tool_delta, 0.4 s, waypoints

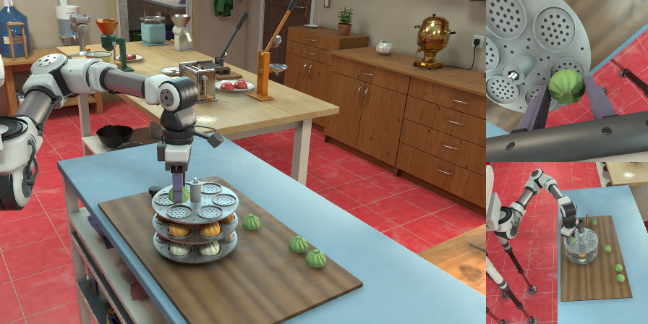R -125 510 994, 0 100 -1, 2 -1 -100, 47. Base. Camera 706, 1 40 92, 100 -4 0

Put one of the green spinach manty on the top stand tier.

R501501532500500500513 B500500500
